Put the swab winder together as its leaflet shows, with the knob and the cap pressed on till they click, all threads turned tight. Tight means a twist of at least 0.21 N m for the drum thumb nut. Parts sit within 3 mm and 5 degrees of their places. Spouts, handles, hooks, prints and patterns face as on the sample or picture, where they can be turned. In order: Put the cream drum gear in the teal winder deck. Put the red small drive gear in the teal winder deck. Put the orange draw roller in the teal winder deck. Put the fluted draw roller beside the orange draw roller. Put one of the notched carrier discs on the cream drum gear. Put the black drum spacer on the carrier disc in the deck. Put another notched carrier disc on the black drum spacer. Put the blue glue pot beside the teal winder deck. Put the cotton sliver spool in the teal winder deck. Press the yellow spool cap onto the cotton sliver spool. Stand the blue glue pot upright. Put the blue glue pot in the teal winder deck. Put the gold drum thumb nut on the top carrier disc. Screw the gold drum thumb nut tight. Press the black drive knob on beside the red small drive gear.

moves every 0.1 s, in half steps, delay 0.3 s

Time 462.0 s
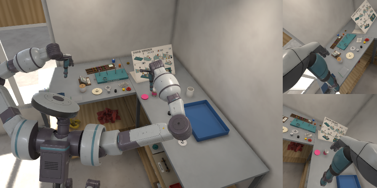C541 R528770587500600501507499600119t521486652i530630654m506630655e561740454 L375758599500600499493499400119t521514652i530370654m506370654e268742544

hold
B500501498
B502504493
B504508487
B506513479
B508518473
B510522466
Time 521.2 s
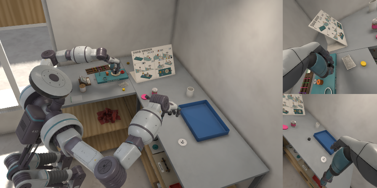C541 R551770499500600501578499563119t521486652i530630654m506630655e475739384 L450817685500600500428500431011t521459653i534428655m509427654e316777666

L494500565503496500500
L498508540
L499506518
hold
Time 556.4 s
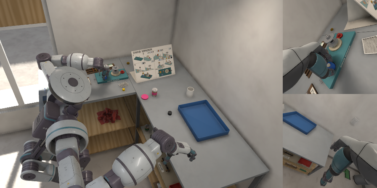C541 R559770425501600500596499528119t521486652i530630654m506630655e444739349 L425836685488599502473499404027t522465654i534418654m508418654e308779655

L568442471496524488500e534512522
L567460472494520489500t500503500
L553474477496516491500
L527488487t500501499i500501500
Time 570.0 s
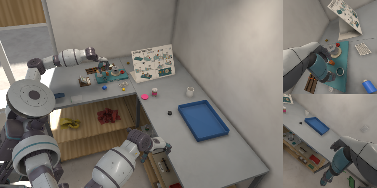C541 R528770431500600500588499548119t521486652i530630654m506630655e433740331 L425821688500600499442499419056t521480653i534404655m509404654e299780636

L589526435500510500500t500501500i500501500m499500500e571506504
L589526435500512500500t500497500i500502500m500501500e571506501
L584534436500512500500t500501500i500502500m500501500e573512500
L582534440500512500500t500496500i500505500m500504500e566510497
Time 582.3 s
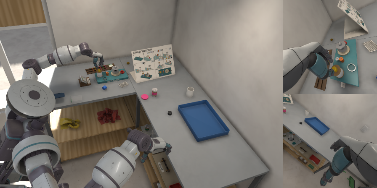C541 R528771431500600500588499548119t521486652i530630654m506630655e433740331 L411815699501600500441501419026t521466653i534418655m509420654e289781634

Lt500517497m501501482
Lm501500493
Lm500499495
L502502499500502500500t500499500i499502500m500498496
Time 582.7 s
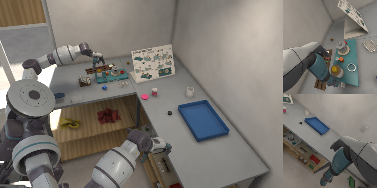C541 R528771431500600500588499548119t521486652i530630654m506630655e433740331 L411815699501600500441501419075t521507654i524375655m508447603e289781634

L504502492497508500500t500496501i499506500
L506504485494516499500t500492501i499508500
L510508480489524499500t500490501i500506499
L512510473486530498500t500489500i500504498
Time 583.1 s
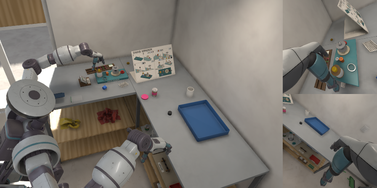C541 R528771431500600500588499548119t521486652i530630654m506630655e433740331 L411815699501600500440501420082t521513652i522376655m508446594e289781634

L514512469484532499500t500490500i500505499
L516512468483534498500t500489500i500507500
L516512468483536498500t500489500i500510500e512498503
L516512468483536498500t500489500i500511500
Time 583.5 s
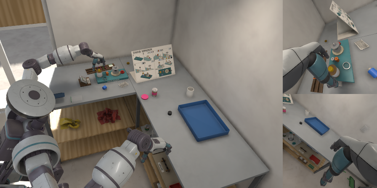C541 R528770431500600500588499548119t521486652i530630654m506630655e433740331 L413817694501600494429496430065t521502653i521387655m508445593e290781634

L516512468483536498500t500489500i500511500
L517516467483536498500t500489500i500510500
L517514467483536498500t500490500i500505500
L517514467483536498500t500502500i500501500
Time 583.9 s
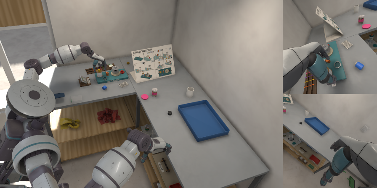C541 R528771431500600500588499548119t521486652i530630654m506630655e433740331 L416819687499599483414491451047t521489653i521398655m508445593e292781635

L516516468483536498500t501493499i502511498m500500498
L517516469482536499500t500501500i500502500m500500499
L517516469483536501500t500496500i500501500
L518518468484536499500t500491499i500508499m500500499
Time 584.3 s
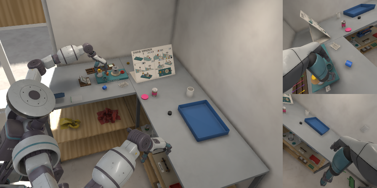C541 R528770431500600500588499548119t521486652i530630654m506630655e433740331 L419822680495596472404488476033t521478653i522406655m508445593e299783636

L517518467484534499500t502478496i503521495m500500496e554510504
L516518468483534498500t500501500i500499500m500500501e556506505
L516518468483536498500i498489502
L516522468484536499500t499512502i498486503m500500503
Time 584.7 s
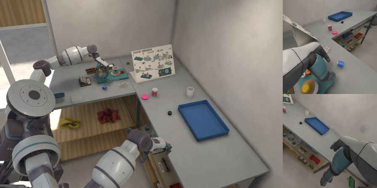C541 R528771431500600500588499548119t521486652i530630654m506630655e433740331 L422825673488592464401488503026t521475653i522411654m508445592e309786638

L517522469483536501500
L518522471483536501500
L517524472484534499500
L513528475486532498500
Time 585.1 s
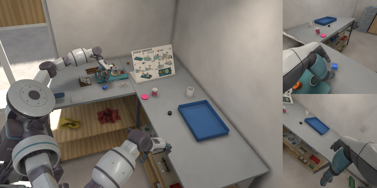C541 R528770431501600500588499548119t521486652i530630654m506630655e433740331 L425829666479588458405491529026t521474653i522410655m508446593e320788638

L508526484487528500500
L506520491491522502500
L502512496496512501500
hold
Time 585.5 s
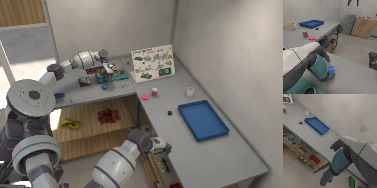C541 R528771431500600500588499548119t521486652i530630654m506630655e433740331 L428833660470584454414497552028t521475653i522409655m508446593e334792637

hold
hold
L500508500
L503518500
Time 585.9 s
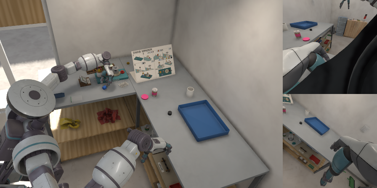C541 R528771431500600500588499548119t521486652i530630654m506630655e433740331 L428836659465582454420500560028t521475653i522409655m508446593e341794636

L503524500
L501522502
L500522500
L500522500
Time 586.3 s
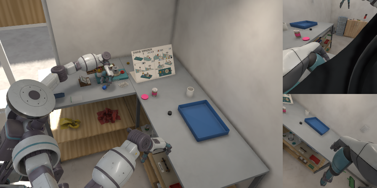C541 R528771431500600500588499548119t521486652i530630654m506630655e433740331 L428838659465582454420499560028t521475653i522409655m508446593e341795636

L500522500e503500500
L501518502
L500510500
hold
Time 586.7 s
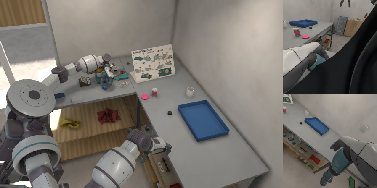C541 R528770431500600500588499548119t521486652i530630654m506630655e433740331 L428842659465582454420499560028t521475653i522409655m508446593e341797635

L500500500
Lt500497500i500503500
Lt500494500i500506500
hold
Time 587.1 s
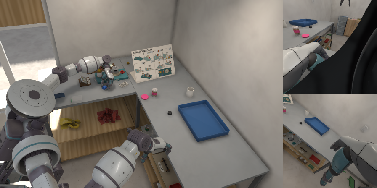C541 R528771431500600500588499548119t521486652i530630654m506630655e433740331 L428845659465582454420499560028t521475653i522409655m508446593e342797635

Lt500496500i501506500
Lt500496500i501506500
Li501506500
Lt500496500i500506500
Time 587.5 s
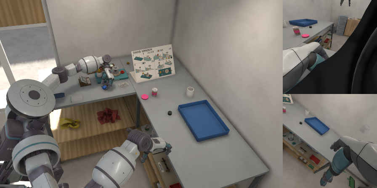C541 R528771431500600500588499548119t521486652i530630654m506630655e433740331 L428845659465582454420499560020t521470653i522414655m508446593e342797635

Lt500496499i500506498m500500499
Lt501489497i502511496m500500496
Lt502484496i503516495
Lt502483496i502514496m500500496
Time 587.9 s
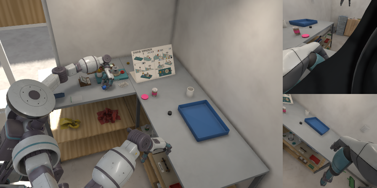C541 R528771431500600500588499548119t521486652i530630654m506630655e433740331 L428845659465582454420499560016t521469653i523419656m508446593e342797635

Li502515496m500500496
Lm500500496
Lm500500496
hold
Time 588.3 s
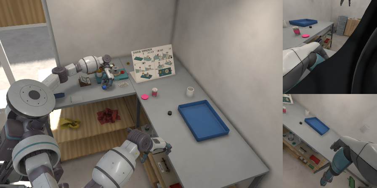C541 R528771431500600500588499548119t521486652i530630654m506630655e433740331 L428845659465582454420499560015t521468653i524420654m508445588e342797635

L500498500m500500496
L500490500
L500480500m500500496
L500474500
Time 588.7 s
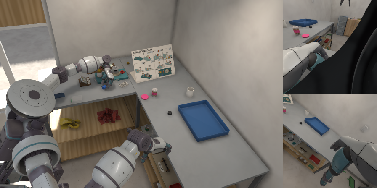C541 R528771431500600500588499548119t521486652i530630654m506630655e433740331 L428845659465582454420499560015t521468653i524420654m509445584e342797635

L500474500
L499482498506498498500
L500490497515498493500
L498496497521496489500
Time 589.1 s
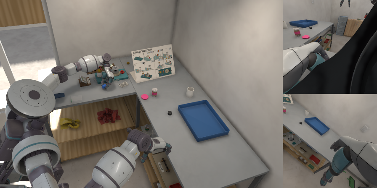C541 R528771431500600500588499548119t521486652i530630654m506630655e433740331 L428841659465582454420499560015t521468653i524420654m509445579e341796635

L496496495526496485500
L494498495529494483500
L495496494531494481500
L496498495533494480500
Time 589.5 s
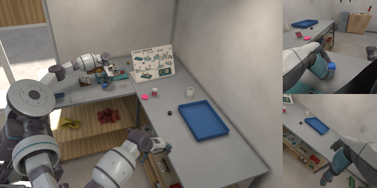C541 R528771431500600501588499548119t521486652i530630654m506630655e433740331 L429839659470588463419497559015t521468653i524420654m509445579e335794637

L498498494533494480500e426482502
L497500492531494481500
L497498492531494481500
L495500494534494482500
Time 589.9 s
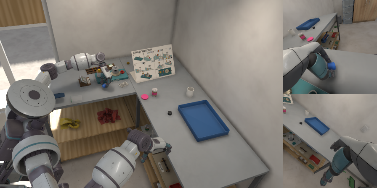C541 R528771431500600501588499548119t521486652i530630654m506630655e433740331 L428839658482597484416494554015t521468653i524420654m509445579e320792638

L495500494534494482500
L495502494531494481500
L497502492531494481500
L497502492533494480500
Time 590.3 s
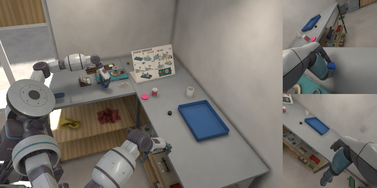C541 R528771431500600501588499548119t521486652i530630654m506630655e433740331 L428840658495600507413492549015t521468653i524420654m509445579e306789637

L497502492534494482500
L495502494532496483500
L498504494532496483500
L498506494531494481500
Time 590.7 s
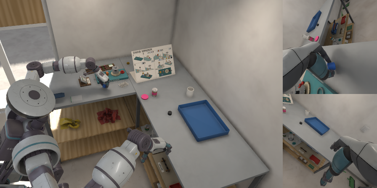C541 R528771431500600501588499548119t521486652i530630654m506630655e433740331 L428840658507595530410493543015t521468653i524420654m509445579e294787635

L498506494533494480500
L496504495534496482500
L498504494534496482500
L498504494532494483500
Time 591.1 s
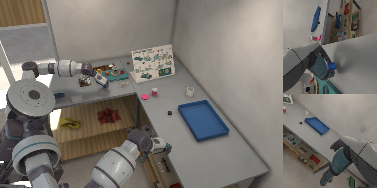C541 R528771431500600501588499548119t521486652i530630654m506630655e433740331 L428840657516584551408494538015t521468653i524420654m509445579e285786633

L499506496531494484500t503483496i502514496m500499499
L500504497525496486500
L499506498520498490500
L499512498
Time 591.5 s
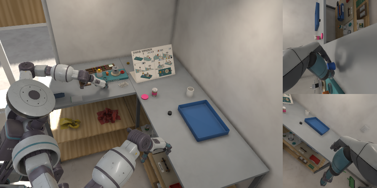C541 R528771431500600501588499548119t521486652i530630654m506630655e433740331 L428840657523568570406497534015t521468653i524420654m509445579e279786631

L497522500
L500516500502500499500
hold
hold
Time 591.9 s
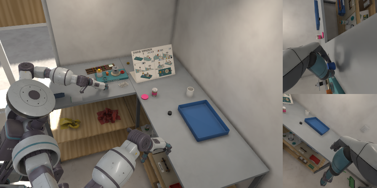C541 R528770431500600500588499548119t521486652i530630654m506630655e433740331 L428842656526558577405499532015t522468653i524420654m509444578e278787630

hold
L500502500
L500504503
L500508503
L500508500
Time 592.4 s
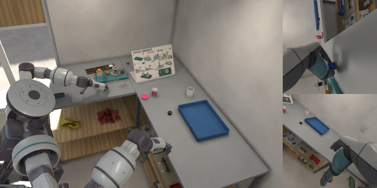C541 R528771431500600500588499548119t521486652i530630654m506630655e433740331 L428844656526558577405499532015t522468653i524420654m509444578e278787630

L500508500
L500506500
L500500500
hold
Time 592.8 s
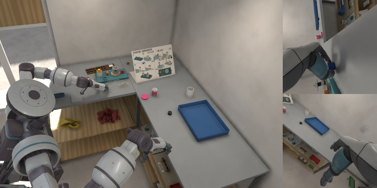C541 R528771431500600500588499548119t521486652i530630654m506630655e433740331 L428845657526558577405499532015t522468653i524420654m509444578e278788631

hold
hold
hold
hold
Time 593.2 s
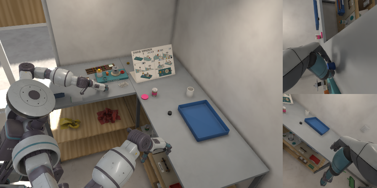C541 R528771431500600500588499548119t521486652i530630654m506630655e433740331 L428845657526558577405499532015t522468653i523420654m509444578e278788630

Lt502487497i501511497
Lt501495499i501504499
Lt500501500i500499500
hold
Lt500501500
Lt500501500i500499500
Lt500502500i500498500
Lt500506500i499492500m500501504
Lt500509500i498490500m500501507
Lt500506500m500499508
Lm500500508
Lm500500507
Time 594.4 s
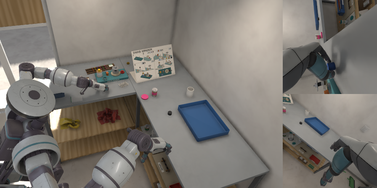C541 R528771431500600500588499548119t521486652i530630654m506630655e433740331 L428845657526558577405499532021t521472653i523415655m509445579e278788631

L500498500i500499500m500500503
L500486500m500500503
L500470500
L500452500
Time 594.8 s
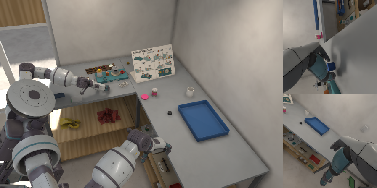C541 R528771431500600500588499548119t521486652i530630654m506630655e433740331 L428845657526558577405499532031t521478653i522407655m509445589e278788631

L498444501m500500501
L500446500
L500458500
L500476500
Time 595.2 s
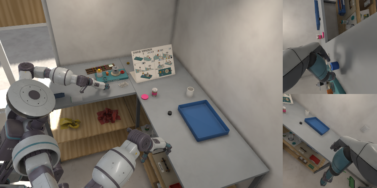C541 R528771431500600500588499548119t521486652i530630654m506630655e433740331 L428840657526558577405499532032t521478653i522407655m509445592e278787630

hold
hold
hold
Li500499500m500500501
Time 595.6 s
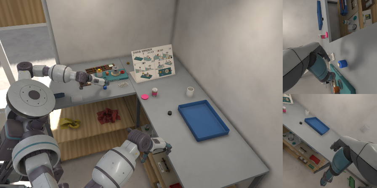C541 R528771431500600500588499548119t521486652i530630654m506630655e433740331 L428831657526558577405499532032t521478653i522407655m509445592e277785630

Lt500507501i501490501m499498508
Lt500520502i503479502m498486538
Lt500529500i506472500m499453557
Lt500526498i508479499m499437550
Lt500517497i508485497m502441523
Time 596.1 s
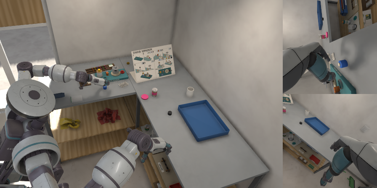C541 R528771431500600500588499548119t521486652i530630654m506630655e433740331 L428831657526558577405499532034t521479653i522404655m508445595e277785630

Lt500509498i506493498m502466503
Lm502485499
hold
L500498500497498500500t500497501i501501500m500505500
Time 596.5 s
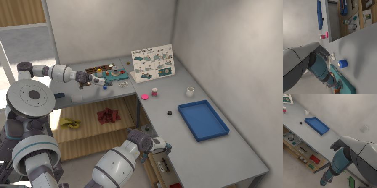C541 R528771431500600500588499548119t521486652i530630654m506630655e433740331 L428831657526558577405499532110t521510653i530374655m507385656e277785630

L501498502492494499500t500494502i501504500m500509500
L503498500486488498500t500491501i500506499m500512500
L502500503480482497500t500489501i500504498m500511500
L502500503475480497500t500489500i500503498m500511500
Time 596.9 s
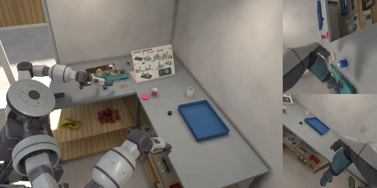C541 R528771431500600500588499548119t521486652i530630654m506630655e433740331 L428831657526558577405499532119t521513652i533376655m509372655e277785630

L504498505472478496500t500490500i500504499m500511500
L504498505472476496500t500490500i500507500m500511500
L504500505473476498500t500490500i500510500m500511500
L502500506473476498500t500490500i500511500m500511500
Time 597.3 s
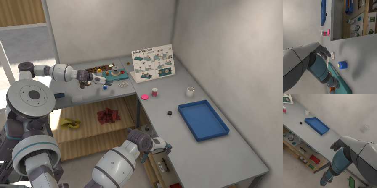C541 R528771431500600500588499548119t521486652i530630654m506630655e433740331 L428831657518568571402505521095t521501654i533384655m509387655e279786631

L502500506472478496500t500491500i500511500m500511500
L504500505472478496500t500491500i500511500m500511500
L502500506472476496500t500491500i500511500m500505500
L502500506472476496500t500491500i500511500m500505500
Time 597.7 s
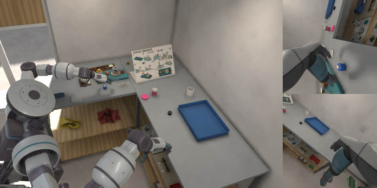C541 R528771431500600500588499548119t521486652i530630654m506630655e433740331 L428831658509580559400509502071t521488654i533394655m509401655e283787632

L502502506472476496500t500491500i500505500m500504500
L502502506473476498500t500497500i500505500
L502502506473478498500t500496500e514494505
L500502507472478496500t500497499i500504499m500502499
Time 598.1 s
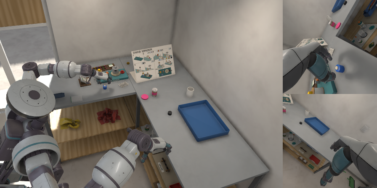C541 R528771431500600500588499548119t521486652i530630654m506630655e433740331 L428832658503591542402511484048t521477654i533408655m509410655e287788633

L500500507472476496500t500499500i500501500m501500500
L499502506473476498500t500499500m500499500
L501504504475478497500
L501504504478482497500
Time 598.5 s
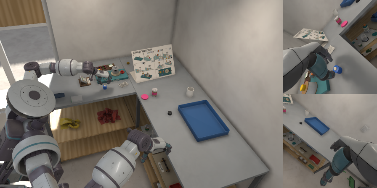C541 R528771431500600500588499548119t521486652i530630654m506630655e433741331 L429832659499597523406508466038t521472654i533413655m509414654e290787634

L501502504480484497500
L500502503486490498500
L498502501494494499500
hold
